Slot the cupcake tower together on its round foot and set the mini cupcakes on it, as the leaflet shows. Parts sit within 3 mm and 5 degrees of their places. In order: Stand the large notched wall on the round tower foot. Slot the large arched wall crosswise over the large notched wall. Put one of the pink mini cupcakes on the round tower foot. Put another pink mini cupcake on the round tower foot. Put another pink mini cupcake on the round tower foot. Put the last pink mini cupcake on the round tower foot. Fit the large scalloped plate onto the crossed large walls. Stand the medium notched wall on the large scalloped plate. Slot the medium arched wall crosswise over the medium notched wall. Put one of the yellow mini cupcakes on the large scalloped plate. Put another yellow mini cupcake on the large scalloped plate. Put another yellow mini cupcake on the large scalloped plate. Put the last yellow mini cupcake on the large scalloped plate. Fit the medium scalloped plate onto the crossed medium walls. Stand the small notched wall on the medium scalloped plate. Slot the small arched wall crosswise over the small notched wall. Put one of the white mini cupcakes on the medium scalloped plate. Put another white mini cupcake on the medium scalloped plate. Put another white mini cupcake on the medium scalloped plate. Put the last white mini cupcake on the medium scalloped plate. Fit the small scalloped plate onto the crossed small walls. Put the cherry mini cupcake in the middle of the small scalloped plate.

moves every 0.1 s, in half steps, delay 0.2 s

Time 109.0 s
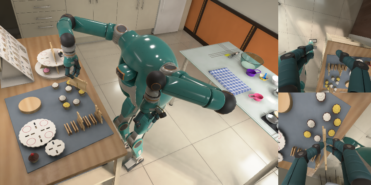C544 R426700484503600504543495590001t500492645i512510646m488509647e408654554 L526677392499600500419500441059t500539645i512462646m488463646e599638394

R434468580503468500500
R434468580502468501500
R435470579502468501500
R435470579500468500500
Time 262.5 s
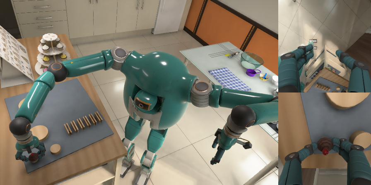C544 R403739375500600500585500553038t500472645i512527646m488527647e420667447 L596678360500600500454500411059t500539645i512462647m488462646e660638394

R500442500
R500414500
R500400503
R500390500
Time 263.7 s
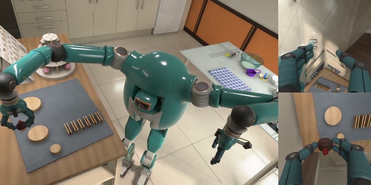C544 R395693389500600500585500553037t500473645i512527646m488527646e417646458 L596678360500600500454500411059t500539645i512462647m488462646e660638394

R445458585502498501500
R445458585
R445458585
R447458586
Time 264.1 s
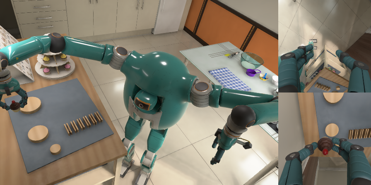C544 R383683407500600500584500554036t500473645i512527646m488527646e414643472 L596678360500600500454500411059t500539645i512462647m488462646e660638394

R448460582500498500500
R455466570
R465474554
R481484529
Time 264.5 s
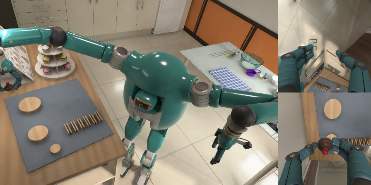C544 R372675425500600500584500555036t500473645i512527646m488527646e413640482 L596678360500600500454500411059t500539645i512462647m488462646e660638394

R494494508
R500500500
hold
B500500499
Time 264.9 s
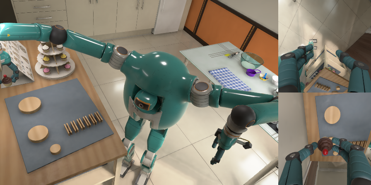C544 R368672430500600500583500555036t500473645i512527646m488527646e413639484 L596678360500600500454500411059t500539645i512462647m488462646e660638394

B499499493
B498497481
B496495468
B494493455
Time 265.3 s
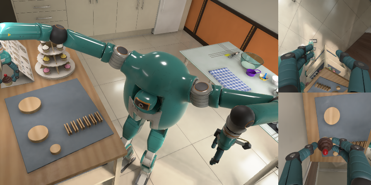C544 R368672433500600500584500554036t500473645i512526646m488527646e413639486 L594678360500600500452500412059t500539645i512462647m488462646e659638393

B492492444
B492491435
B491490429
B490489426
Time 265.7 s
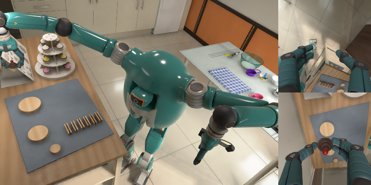C544 R363672463500600500591500541036t500473645i512526646m488527646e415639506 L576678358500600500440500420059t500539645i512462647m488462646e648638383

B490489424
B490490425
B491490429
B492491436
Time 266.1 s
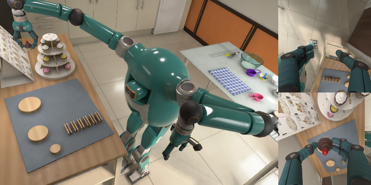C544 R364672510500600500598500520036t500473645i512526646m488526646e425639539 L549678360500600500424500435059t500539645i512462647m488462646e625638369

B493492444
B494494454
B496495467
B497497480
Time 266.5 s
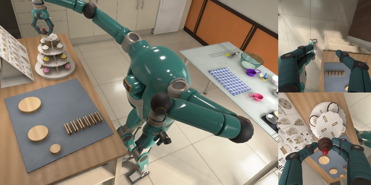C544 R373672548500600500600500502036t500473645i512526646m488526646e439639567 L528678366500600500413500450059t500539645i512462647m488462646e602638361

hold
hold
hold
hold
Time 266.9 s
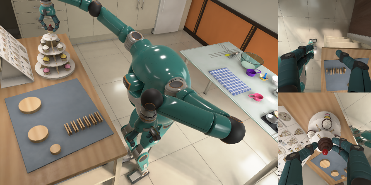C544 R377672558500600500600500497036t500473645i512526646m488526646e446639576 L522678369500600500411500455059t500539645i512462647m488462646e594638359

hold
R498502493500498500500
R494506485
R494512485
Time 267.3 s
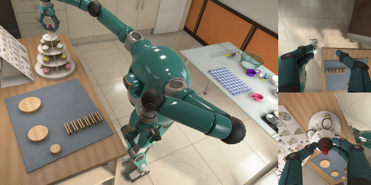C544 R377672557500600500600500497036t500473645i512526646m488526646e445639575 L522678369500600500411500454059t500539645i512462647m488462646e594638359

R496512492
R498508499
hold
hold
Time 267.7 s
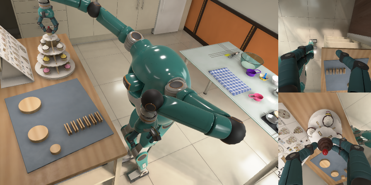C544 R376674555500600500600500498036t500473645i512526646m488526646e444640574 L522678369500600500411500454059t500539645i512462647m488462646e594638359

hold
R498506499
R497514497
R497516497
R498514499
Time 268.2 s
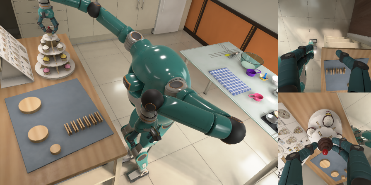C544 R376675555500600500600500498036t500473645i512526646m488526646e444640575 L522678369500600500411500454059t500539645i512462647m488462646e594638359

hold
hold
R501500498
hold
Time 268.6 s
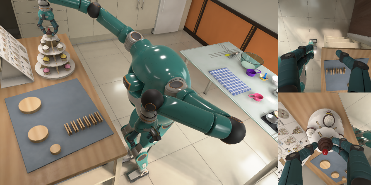C544 R376678554500600500600500498036t500473645i512526646m488526646e444641575 L522678369500600500411500454059t500539645i512462647m488462646e594638359

Ri500499500
Rt500501500m500499500
Rt500499500i500501500m500501500
Rt500498500i500502500m500502500
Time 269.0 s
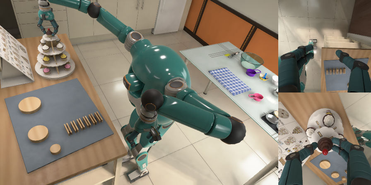C544 R376678554500600500600500498036t500473645i512526646m488526646e444641575 L522678369500600500411500454059t500539645i512462647m488462646e594638359

Rt500496500i500504500m500504500
Rt500495500i500505500m500505500
Rt500494500i500505500m500505500
Ri500504500m500504500
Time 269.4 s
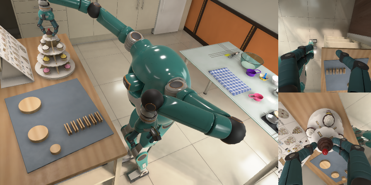C544 R376678554500600500600500498039t500471646i512528646m488528646e444641575 L522678369500600500411500454059t500539645i512462647m488462646e594638359

hold
hold
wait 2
R500478500
R504456498
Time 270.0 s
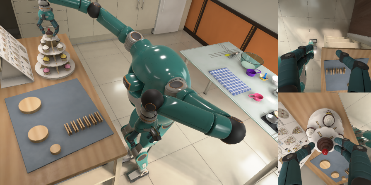C544 R376678554500600500600500498051t500465646i512533646m488534646e444641575 L522678369500600500411500454059t500539645i512462647m488462646e594638359

R518440484
R536440470
R557462453
R571488442
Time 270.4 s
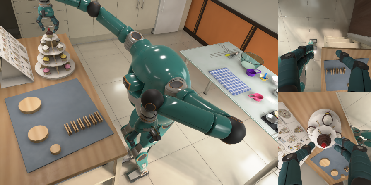C544 R377670553500600500600500498051t500465646i512533646m488534646e444638573 L522678369500600500411500454059t500539645i512462647m488462646e594638359

R576502436
R578506434
R579506433
R578506434
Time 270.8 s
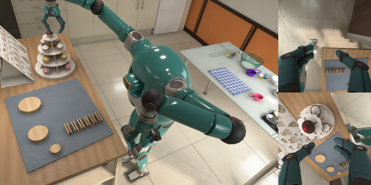C544 R391665541499600501600501498051t500465646i512534646m488534646e449637579 L522678369500600500411500454059t500539645i512462647m488462646e594638359

R576504433
R572504438e505492497
R562504447e501490496
R548502461e501492496
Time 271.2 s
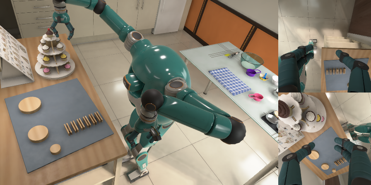C544 R406666529499600501600501498051t500465646i512534646m488534646e451636582 L522678369500600500411500454059t500539645i512462647m488462646e594638359

R526500478
hold
hold
hold
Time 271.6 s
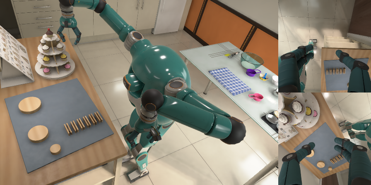C544 R418666519499600501600501498051t500465646i512534646m488534646e451635581 L522678369500600500411500454059t500539645i512462647m488462646e594638359

hold
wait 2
R498500499
hold
hold
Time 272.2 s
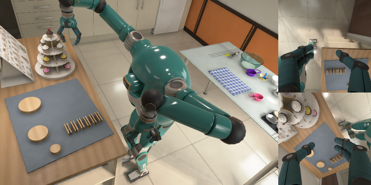C544 R418666519500600500600500498051t500465646i512534646m488534646e451635581 L522678369500600500411500454059t500539645i512462647m488462646e594638359

hold
hold
hold
hold
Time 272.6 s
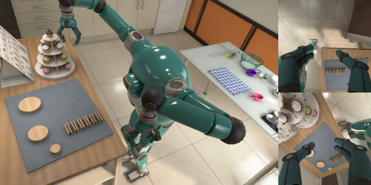C544 R418666519500600500600500498051t500465646i512534646m488534646e451635580 L522678369500600500411500454059t500539645i512462647m488462646e594638359

hold
hold
hold
hold
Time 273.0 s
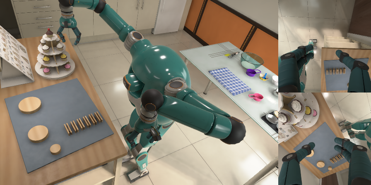C544 R418666519500600500600500498051t500465646i512534646m488534646e451635580 L522678369500600500411500454059t500539645i512462647m488462646e594638359

done
